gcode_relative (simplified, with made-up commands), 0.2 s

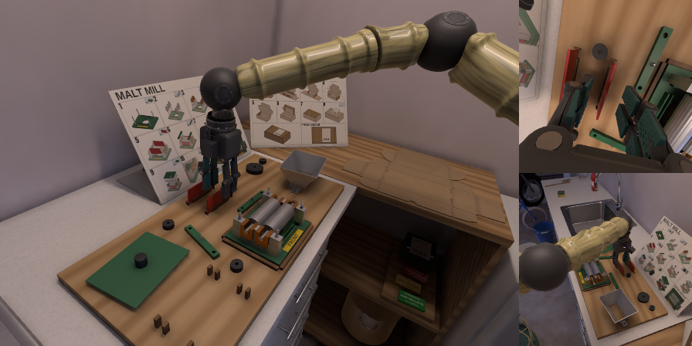R 864 -153 992, 0 0 -100, -100 3 0, 45. Base. Camera 519 312 1363, 40 -77 -50, -86 -50 9

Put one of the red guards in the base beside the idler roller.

G91 G1 X0.1 Y-0.4 Z-5.9
